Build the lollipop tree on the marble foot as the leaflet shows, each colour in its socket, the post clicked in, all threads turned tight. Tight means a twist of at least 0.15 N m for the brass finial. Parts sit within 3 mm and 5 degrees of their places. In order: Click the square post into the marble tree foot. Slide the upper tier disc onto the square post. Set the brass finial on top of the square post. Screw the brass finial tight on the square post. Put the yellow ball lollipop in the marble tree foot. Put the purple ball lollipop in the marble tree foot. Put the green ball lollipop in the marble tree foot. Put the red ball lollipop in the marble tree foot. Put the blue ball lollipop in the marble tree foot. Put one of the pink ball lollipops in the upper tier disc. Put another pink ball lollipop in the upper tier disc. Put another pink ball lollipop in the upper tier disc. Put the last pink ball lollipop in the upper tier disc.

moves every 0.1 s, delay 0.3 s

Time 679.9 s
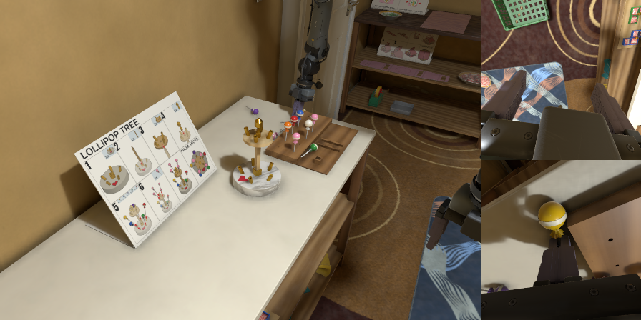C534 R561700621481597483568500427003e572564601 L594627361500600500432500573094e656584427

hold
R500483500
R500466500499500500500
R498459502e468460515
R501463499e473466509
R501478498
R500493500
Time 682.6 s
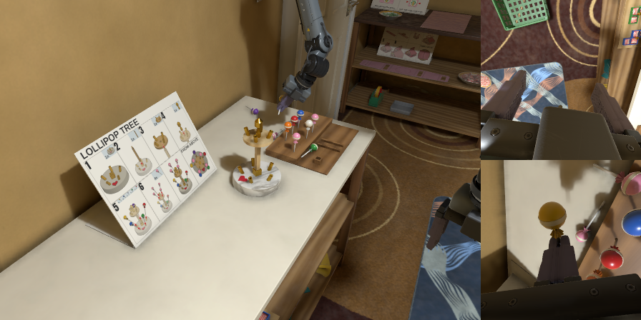C534 R538671583447583517584554499002e546545601 L594627361500600500432500573094e656584427

R485494474512488507500
R485496474512487508500
R485497473511487508500
R486498473512487507500
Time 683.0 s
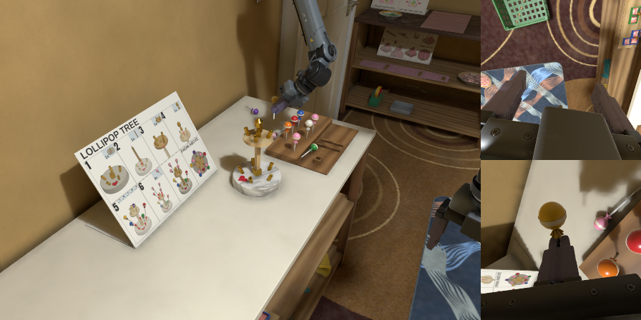C534 R531668572436574520576559526002e545552594 L594627361500600500432500573094e656584427

R486499473512487507500
R485501473512487507500
R485503473512488507500
R486505473512488507500
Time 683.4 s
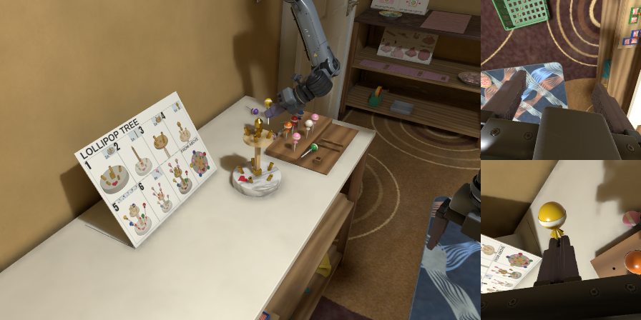C534 R525666560424563519562560550002e545562583 L594627361500600500432500573094e656584427

R487506473512487507500e506516472
R487507473512487507500e506514474
R486508473511488507500e508513477
R487510472511488506500
